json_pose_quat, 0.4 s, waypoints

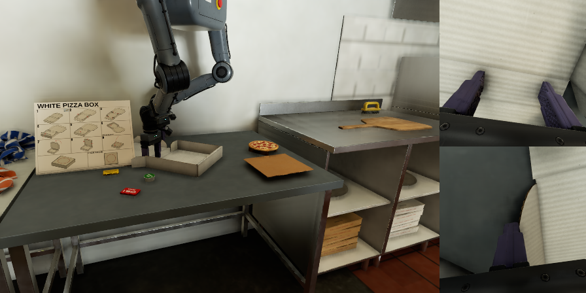R 279 -172 36, 0 -2 -100, 1 100 -2, 0. L 182 53 15, 0 0 -100, -1 100 0, 80. Base. Camera -546 1014 461, 36 -88 -31, -92 -38 2
{"right": {"position": [0.279, -0.172, 0.036], "rotation": [0.001, 0.004, 1.000, -0.008], "gripper": 0.000}, "left": {"position": [0.182, 0.053, 0.015], "rotation": [0.002, -0.007, 1.000, 0.000], "gripper": 0.080}, "base": [0.000, 0.000, 0.000]}

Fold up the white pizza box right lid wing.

{"right": {"position": [0.278, -0.126, 0.045], "rotation": [0.002, -0.001, 1.000, -0.002], "gripper": 0.001}, "left": {"position": [0.181, 0.053, 0.008], "rotation": [-0.002, -0.001, 1.000, 0.000]}}
